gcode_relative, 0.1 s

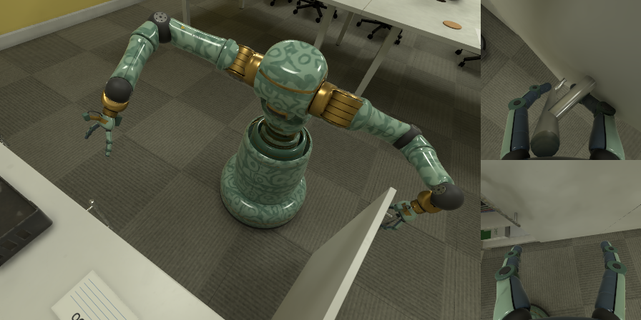R 548 -369 673, 66 -6 -74, -9 -100 0, 83, tips 0 -49 96, 0 49 97. L 242 424 618, 25 -39 -89, -80 -60 5, 20, tips 0 16 96, 0 -15 97. Camera 741 174 1234, -56 -26 -79, -53 84 11

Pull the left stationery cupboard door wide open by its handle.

T2 G91 G1 X-1.5 Y2.1 Z4.9 A0.0 B0.0 C0.0 S18.7
